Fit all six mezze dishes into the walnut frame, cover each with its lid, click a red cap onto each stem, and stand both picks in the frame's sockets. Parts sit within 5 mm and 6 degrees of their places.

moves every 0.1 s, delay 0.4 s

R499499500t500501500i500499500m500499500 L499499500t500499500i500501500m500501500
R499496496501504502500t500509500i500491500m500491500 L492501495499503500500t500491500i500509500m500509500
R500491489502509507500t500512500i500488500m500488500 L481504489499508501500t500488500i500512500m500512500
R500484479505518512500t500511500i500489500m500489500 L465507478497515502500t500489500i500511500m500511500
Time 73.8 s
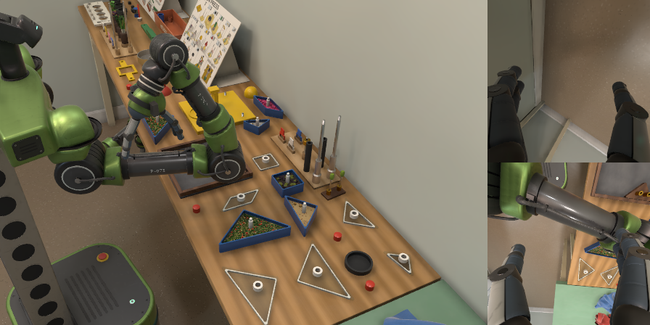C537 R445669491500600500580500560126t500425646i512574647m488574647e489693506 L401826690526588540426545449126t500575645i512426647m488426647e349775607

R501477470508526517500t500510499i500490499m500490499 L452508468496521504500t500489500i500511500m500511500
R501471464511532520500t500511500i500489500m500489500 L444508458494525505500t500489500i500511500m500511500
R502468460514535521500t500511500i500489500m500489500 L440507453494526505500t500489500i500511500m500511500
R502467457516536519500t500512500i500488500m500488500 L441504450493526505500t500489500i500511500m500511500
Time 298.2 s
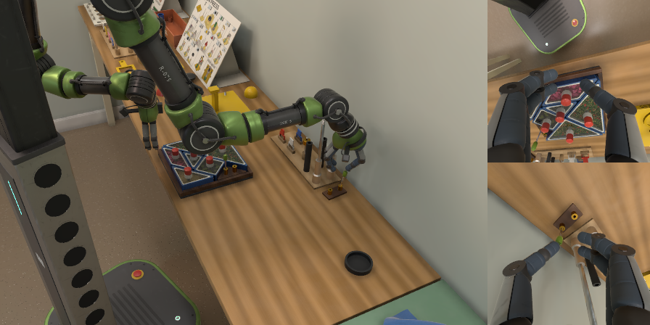C537 R575712520497598520402493516026t500478645i512521647m488521646e475653484 L431712553500600496492504600032t500525645i512476647m488476646e349657561

hold
hold
hold
hold
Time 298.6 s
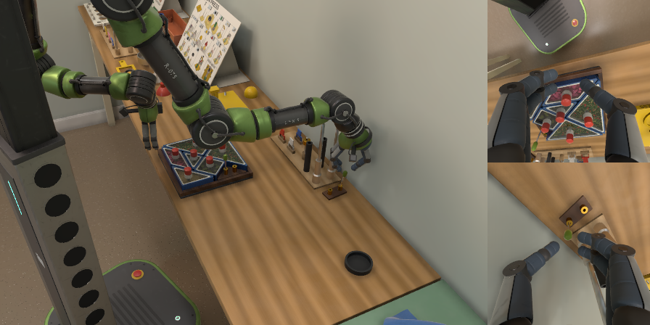C537 R578713523497598520401495514026t500478645i512521647m488521646e480651487 L431712553500600496492504600032t500525645i512476647m488476646e349657561

R499498500
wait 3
R500506502t500504500i500496500m500496500
R500513503i500495500
R500517503t500504500i500495500m500496500
R499515501t500504500i500495500m500495500
R499509500t500504500i500495500
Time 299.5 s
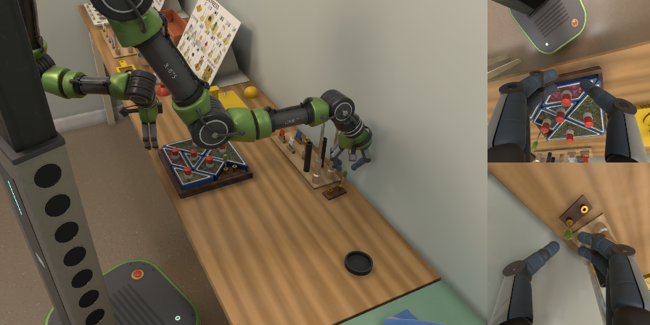C537 R578713523497598520401495514026t500478645i512521647m488521646e480651487 L431712553500600496492504600032t500525645i512476647m488476646e349657561

Rt500504500i500495500m500495500
Rt500504500i500495500m500495500
Rt500504500i500495500m500495500
Rt500499500i500499500m500495500
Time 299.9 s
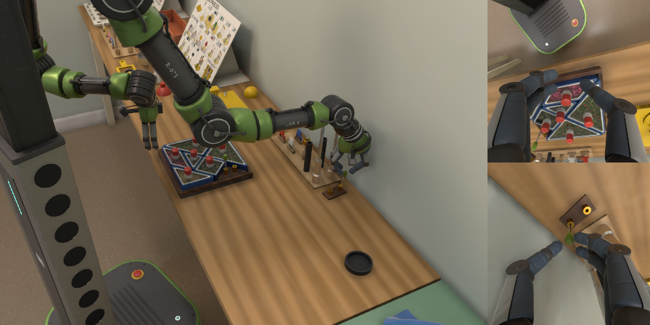C537 R579718524497598520401495514017t500482645i512516647m488516646e482650487 L431712553500600496492504600032t500525645i512476647m488476646e349657561

Rt500499500m500495500
Rm500495500
Rt500504499i500496499m500499499
R499498500t500507498i500494498m500498499
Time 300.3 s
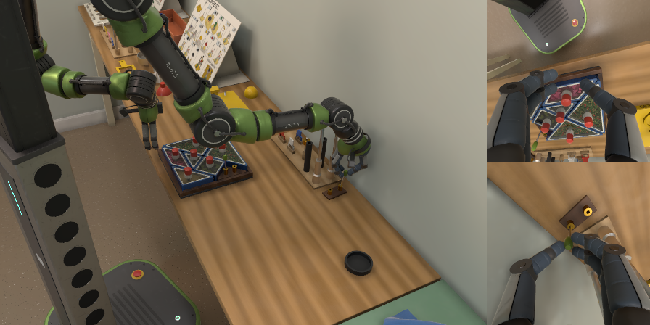C537 R578719524498598520401495514007t500486646i512512647m488510647e482650487 L431712553500600496492504600032t500525645i512476647m488476646e349657561

R499495500t500505498i500495498m500500499
R499485500i500494498
R498474500t500503499
R497460498
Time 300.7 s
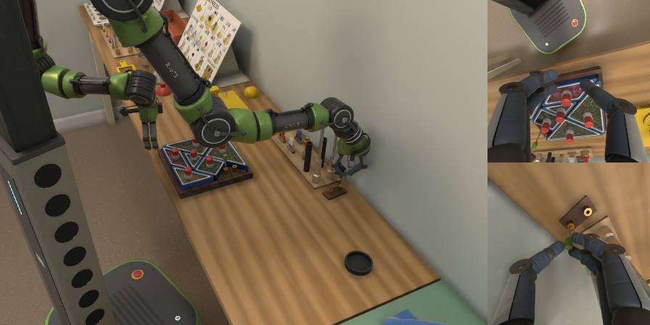C537 R578719524497598520401495514005t500486645i512511647m488506646e482650487 L431712553500600496492504600032t500525645i512476647m488476646e349657561

R492451495
R479457487500502500500t500504499i500493498m500499500
R464470479500503500500i500493497
R448485473500505501500t500505498i500492497m500498499
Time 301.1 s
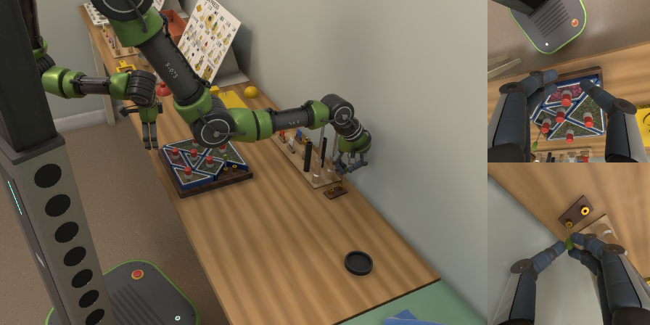C537 R578716524498598520401495514003t500488645i512511647m488505645e481650487 L431712553500600496492504600032t500525645i512476647m488476646e349657561

R438493472500505501500t500506498m500498499
R431498475500506501500t500507497i500491496m500497498
R428500480500507500500m500498499
R426501489500507500500i500490496
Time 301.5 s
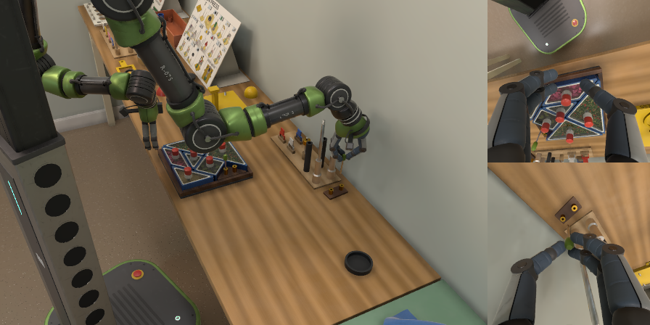C537 R571701519499598520401495516003t500488645i512511647m488505645e470655483 L431712553500600496492504600032t500525645i512476647m488476646e349657561

R425501499500507501500
R427500510500507501500
R429500520500508501500
R434500531500508501500
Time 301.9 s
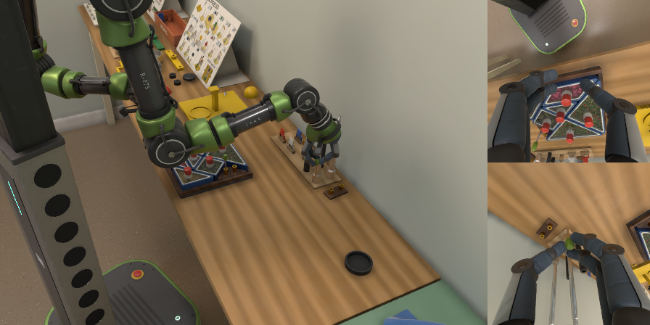C537 R548700511500598520403495523001t500489644i512511647m488502644e447659475 L431712553500600496492504600032t500525645i512476647m488476646e349657561

R438500539500507501500
R444500547500507501500
R449501551500506501500
R457506552501506501500
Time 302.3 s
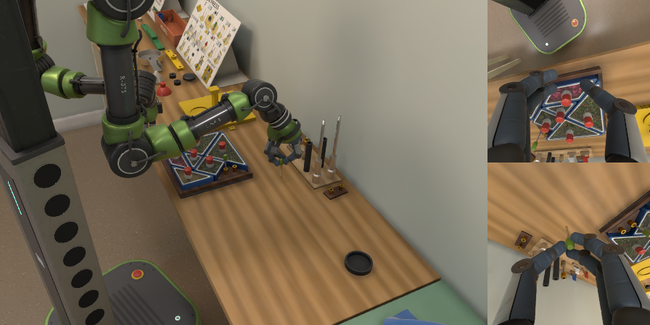C537 R523700515502598520405495532000t500489644i512511647m488502644e431658466 L431712553500600496492504600032t500525645i512476647m488476646e349657561

R464512547501504501500
R475519534500503501500
R486521521t500505498i500489495
R494517509
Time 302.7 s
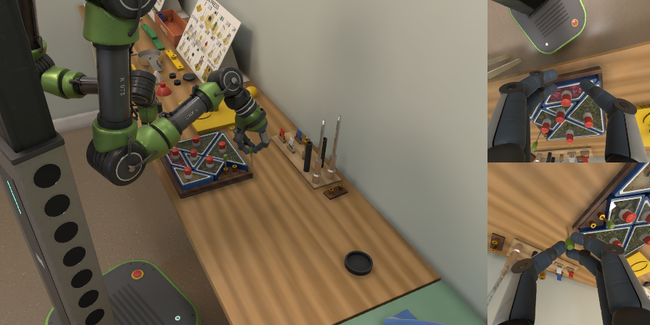C537 R506700528504598519408496539000t500489644i512511647m488502644e432657461 L431712553501600496492504600032t500525645i512476647m488476646e349657561

hold
hold
hold
hold
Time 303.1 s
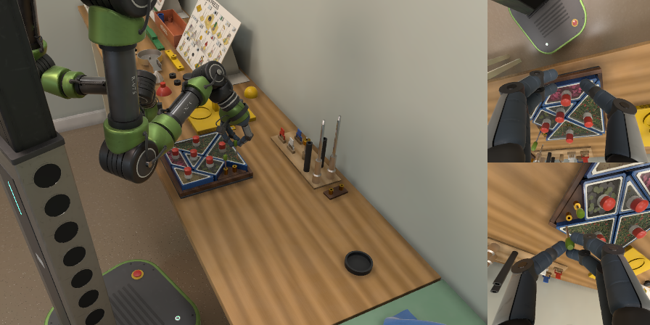C537 R497705541504598519410496543000t500489644i512511647m488502644e438658463 L431712553500600496492504600032t500525645i512476647m488476646e349657561

R500502500496500504500
R500504500492500507500
R500505500493500507500
R500504500
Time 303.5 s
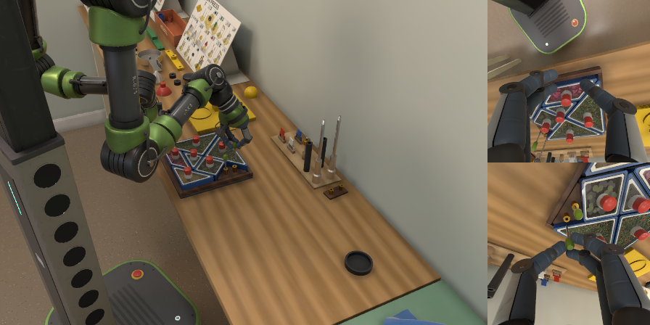C537 R496708542504598519410495543000t500489644i512511647m488502644e438658463 L431712553501600496492504600032t500525645i512476647m488476646e349657561

R500504499
R499505499
R499508499
R499511499
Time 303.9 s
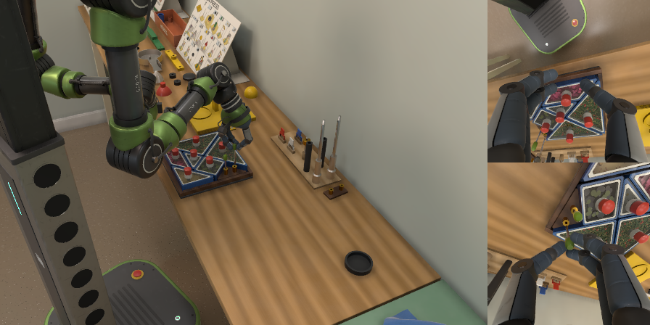C537 R496709542497599513410492544000t500489644i512511647m488502644e440659467 L431712553501600496492504600032t500525645i512476647m488476646e349657561

R500512499
R500512499
R499509500
R499507500
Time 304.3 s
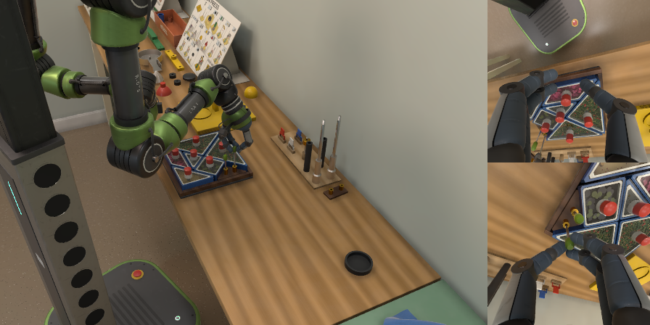C537 R496712542497599512410492543000t500489644i512511647m488502644e440659468 L431712553501600496492504600032t500525645i512476647m488476646e349657561

R498504500
R497501500
Rt500504499i500488495
hold
